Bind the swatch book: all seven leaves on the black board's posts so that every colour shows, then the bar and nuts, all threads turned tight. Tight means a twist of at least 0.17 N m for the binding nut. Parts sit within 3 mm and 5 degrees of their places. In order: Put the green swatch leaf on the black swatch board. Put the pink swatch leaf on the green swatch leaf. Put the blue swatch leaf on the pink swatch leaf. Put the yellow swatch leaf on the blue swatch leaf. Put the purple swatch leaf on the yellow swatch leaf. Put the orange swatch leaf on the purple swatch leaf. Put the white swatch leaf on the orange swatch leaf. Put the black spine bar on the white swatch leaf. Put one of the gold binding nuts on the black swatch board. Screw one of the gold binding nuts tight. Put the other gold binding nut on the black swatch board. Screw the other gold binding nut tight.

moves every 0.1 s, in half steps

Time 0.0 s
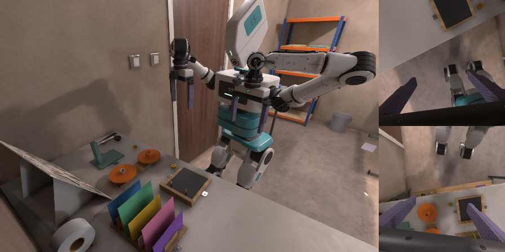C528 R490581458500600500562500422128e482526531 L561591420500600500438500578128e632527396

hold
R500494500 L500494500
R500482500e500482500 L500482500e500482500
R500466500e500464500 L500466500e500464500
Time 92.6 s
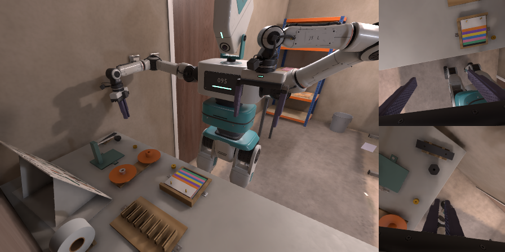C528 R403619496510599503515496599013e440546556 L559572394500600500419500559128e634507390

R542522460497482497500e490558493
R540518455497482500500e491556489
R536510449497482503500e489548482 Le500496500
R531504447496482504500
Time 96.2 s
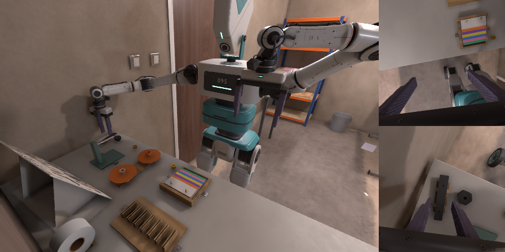C528 R367644493500600500594500466048e431575532 L559572394500600500419500559128e634507390

R497512500
hold
R500502500
hold
hold
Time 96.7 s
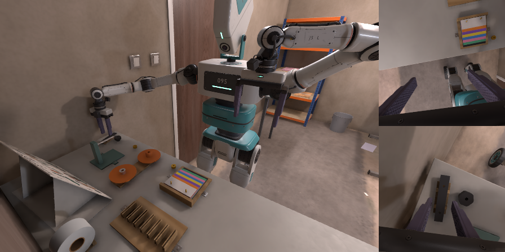C528 R366645493500600500594500467048e431575532 L559572394500600500419500559128e634507390

R500506500
R500512500
R500518500
R500524500
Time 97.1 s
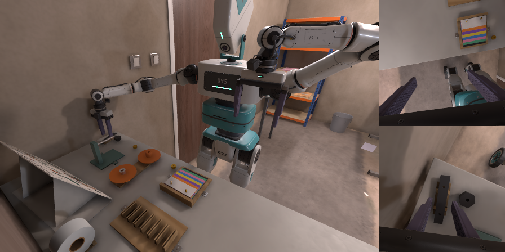C528 R366648493500600500594500467048e431576531 L559572394500600500419500559128e634507390

R499526501
R499524501
R500520500
R500514500
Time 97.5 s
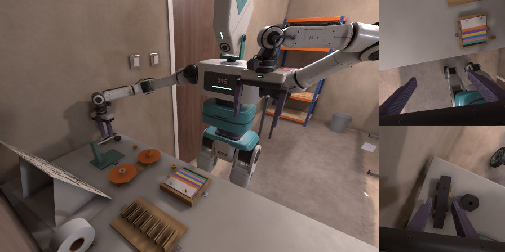C528 R366653493500600500594500467048e431578530 L559572394500600500419500559128e634507390

R500506500
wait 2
R500500500500500500460
R500500500500500500460
R500500500500500500460
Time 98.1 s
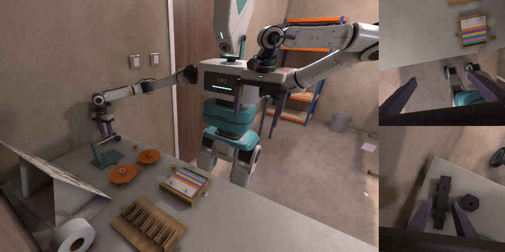C528 R366653493500600500594500467048e432578530 L559572394500600500419500559128e634507390

hold
R500500500500500500473
hold
R500496500
R500490500
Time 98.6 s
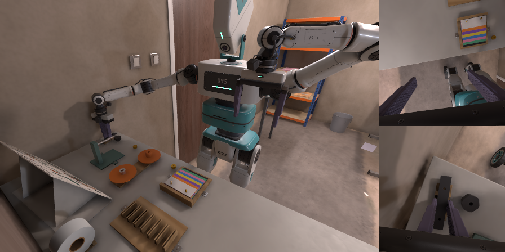C528 R366653493500600500594500467025e432578530 L559572394500600500419500559128e634507390

R503476497
R508462494500498500500e495478512
R518446483501494499500e498474514
R532430470500488497500
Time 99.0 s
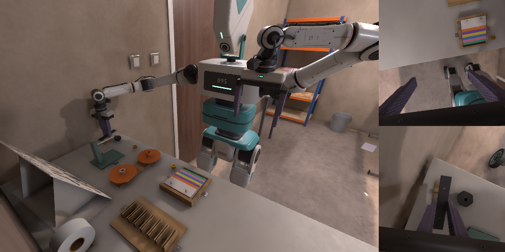C528 R368645492500600500595500469025e431575533 L559572394500600500419500559128e634507390

R547422454499482499500
R559420443500476500500
R569422435501474499500
R573426431500472497500
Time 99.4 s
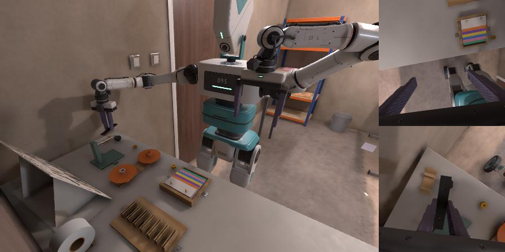C528 R380628480499600500599501485025e431571535 L559572394500600500419500559128e634507390

R578436428500470497500
R584448425500470497500
R588460420499470499500e491498462
R591470417499468499500e489488458
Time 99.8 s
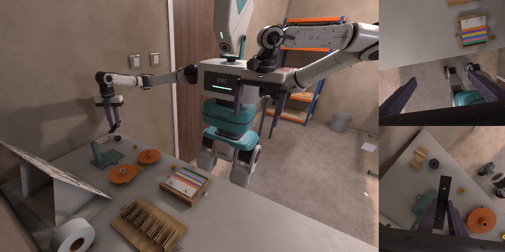C528 R398616464499600500600501507025e429571529 L559572394500600500419500559128e634507390

R593482417500468497500e489482455
R593494417500468497500e490484448
R593502417499468499500e493488442
R595508419499468499500e497496435
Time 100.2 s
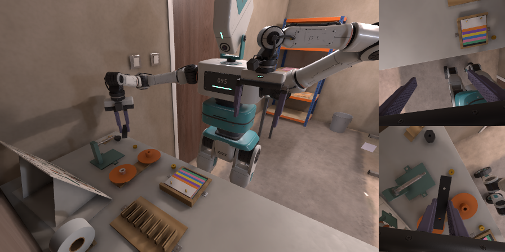C528 R419614446500600500595500531025e427567517 L559572394500600500419500559128e634507390

R595514419499468499500e500498428
R593520417499470499500e506504422
R592524419500470500500e511510419
R591526420500470500500
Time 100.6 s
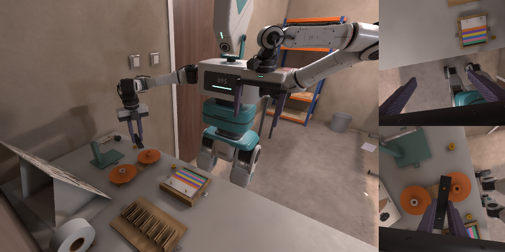C528 R439618428500600501585500553025e428568500 L559572394500600500419500559128e634507390

R591528420499470499500
R591530420499468499500
R592532422499470499500
R592534422497470500500
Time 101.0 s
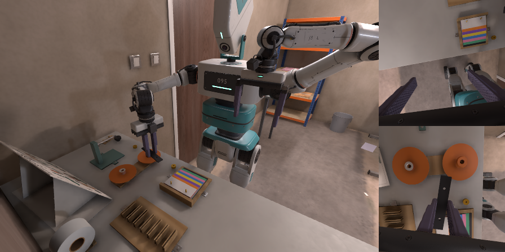C528 R459625410500600501570499571025e436572480 L559572394500600500419500559128e634507390

R591536420497472500500
R589536422499478501500
R584536425497484500500
R576538434499490499500e562504437
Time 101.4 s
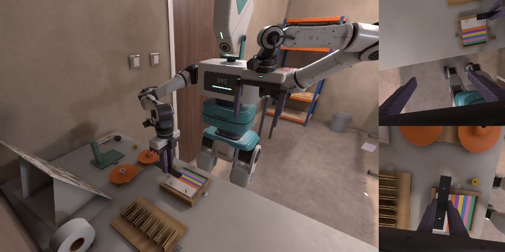C528 R479632393500600501557500582025e449575461 L559572394500600500419500559128e634507391

R557538449
R536534466497500500500
R519528482
R507518493
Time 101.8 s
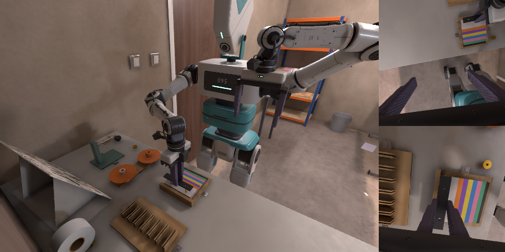C528 R488640385500600500555500583025e458576454 L559572394500600500419500559128e634507390

R500510500
hold
hold
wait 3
R500502500
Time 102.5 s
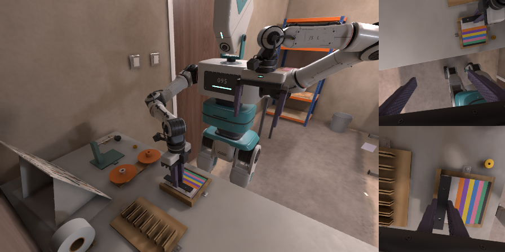C528 R488641385500600500556500583025e458577454 L559572394500600500419500559128e634507390

R501504501
R500506503
R499508501
R500510500
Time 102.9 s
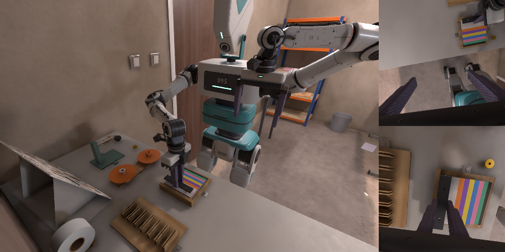C528 R488642386500600500556500583025e458578455 L559572394500600500419500559128e634507390

R500510500
R500510500
R500510500
R500508500499500501500
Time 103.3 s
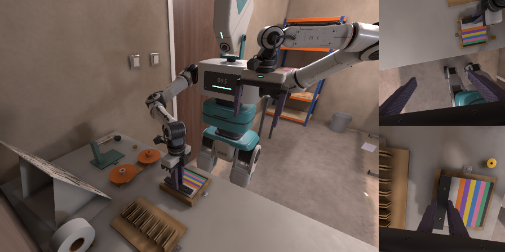C528 R488645386500600500556500583025e458579455 L559572394500600500419500559128e634507390

R499508501494500503500
R500510503492500506500
R499510504490500508500
R500508503493500505500
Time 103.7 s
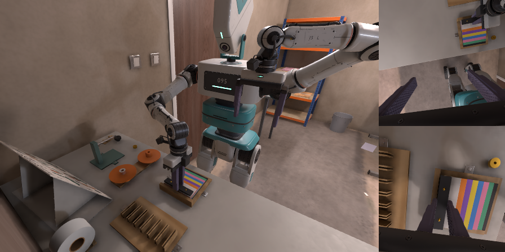C528 R488647386496600494555507583025e457580457 L559572394500600500419500559128e634507390

R500506500
R500504500500500500500
R501502499
R504502498
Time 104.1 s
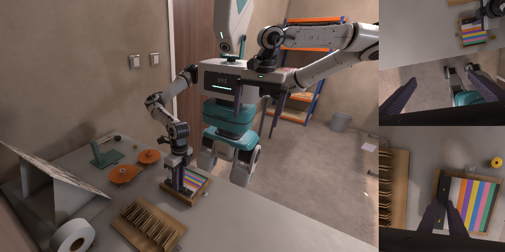C528 R488647386495600493555508583025e456581457 L559572394500600500419500559128e634507390

hold
R504502498503500497500
R501502499510500492500
R500502500514500491500
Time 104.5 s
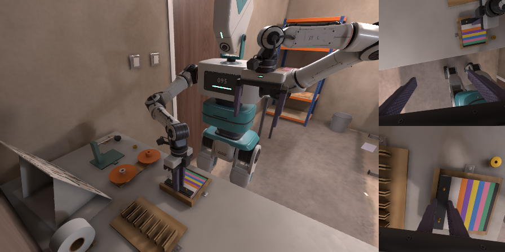C528 R489648386498600497555504583025e458581456 L559572394500600500419500559128e634507390

R499502501
hold
hold
hold
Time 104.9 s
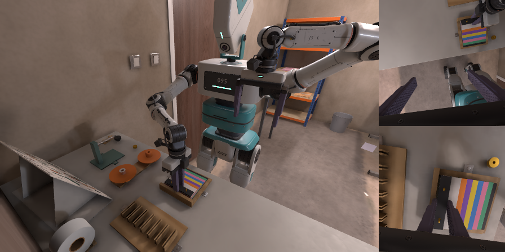C528 R488648386500600500555500583025e459581455 L559572394500600500419500559128e634507390

R500500500500500500520
hold
hold
hold
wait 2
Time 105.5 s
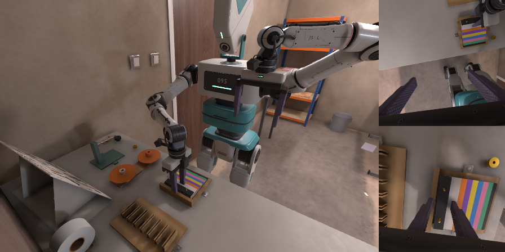C528 R488648386500600500556500583045e459581455 L559572394500600500419500559128e634507390

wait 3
R500496500
R500490500
R497476500
R493464507
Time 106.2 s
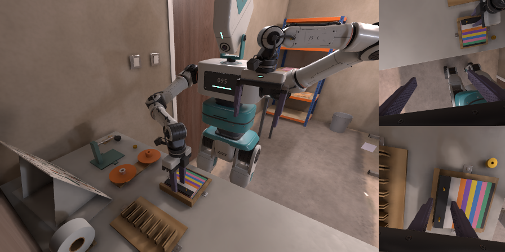C528 R488645386500600500555500583045e458580455 L559572394500600500419500559128e634507390

R481456524500496500500
R463454542500492500500
R445460564501490499500
R433468580501488499500e429486573
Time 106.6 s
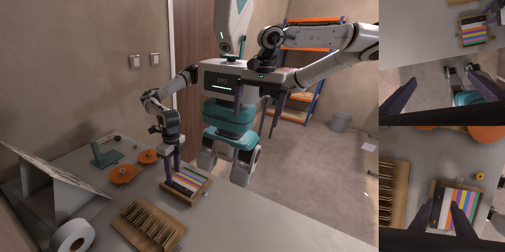C528 R481636395500600499551500586045e449577463 L559572394500600500419500559128e634507390

R425478589503486500500
R421486593501486501500
R420494595501486499500
R420502595501484499500
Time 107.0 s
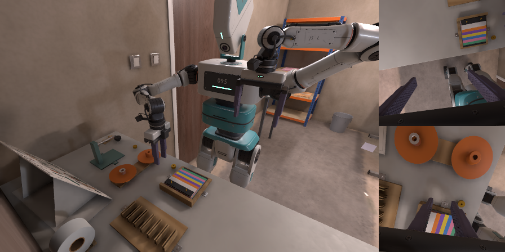C528 R464632415500600499542501591045e434575484 L559572394500600500419500559128e634507390

R420508595503484500500
R419510594503486500500
R420512595503486500500
R420512595501484501500e489476611
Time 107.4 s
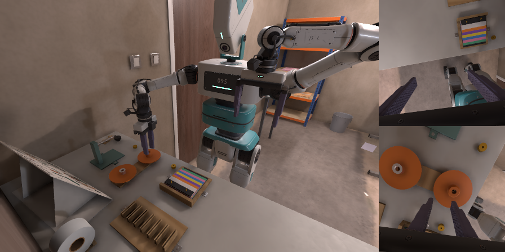C528 R446634435500600500531500595045e428573508 L559572394500600500419500559128e634507390

R421514593500484500500
R420516592500486500500
R420518592503488500500
R424518588501490501500
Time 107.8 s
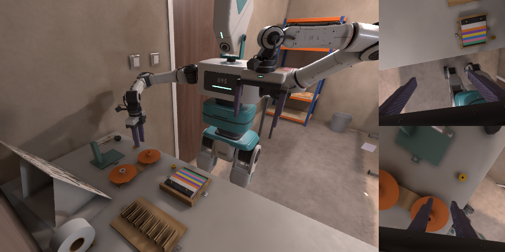C528 R429638456500600500521500598045e429567531 L559572394500600500419500559128e634507390

R435522578500492500500
R448526564
R465530541
R480530522
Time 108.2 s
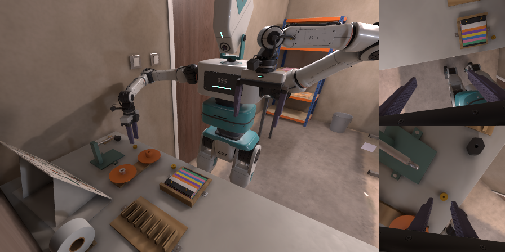C528 R418643470501600500517500599045e432564542 L559572394500600500419500559128e634507390

R492522509
R499512501
hold
R500502500
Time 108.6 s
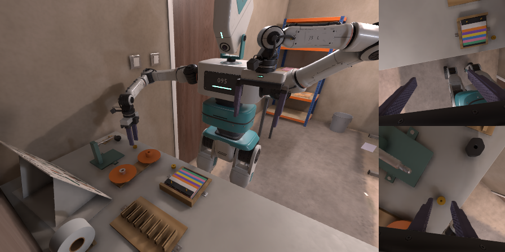C528 R417646471500600500517500598045e432564543 L559572394500600500419500559128e634507390

hold
hold
R500504500
R501510499
R501520499
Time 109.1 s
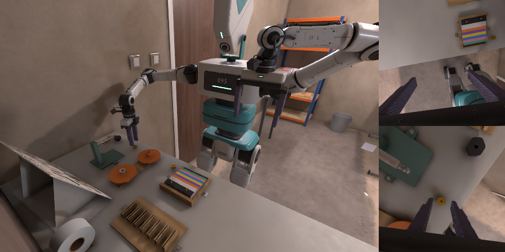C528 R417648471500600500517500598045e432565542 L559572394500600500419500559128e634507390

R500526500
R501528499
R503528497501498501500
R501522499
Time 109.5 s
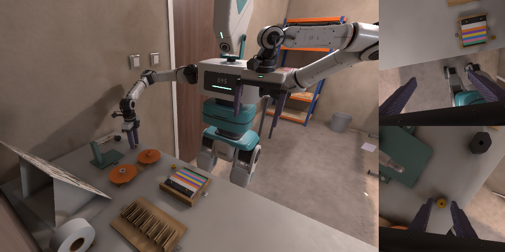C528 R417654470500600501517499599045e432567541 L559572394500600500419500559128e634507390

R499514499499500501500
hold
hold
hold
R500500500500500500460
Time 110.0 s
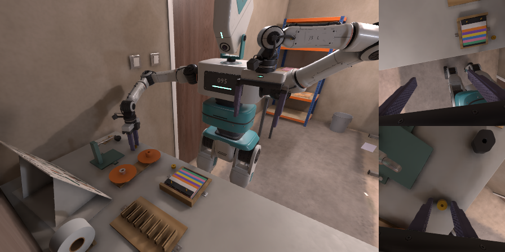C528 R417655470499600500517500599045e432567541 L559572394500600500419500559128e634507390

R500500500500500500460
R500500500500500500460
R500500500500500500463
hold
hold
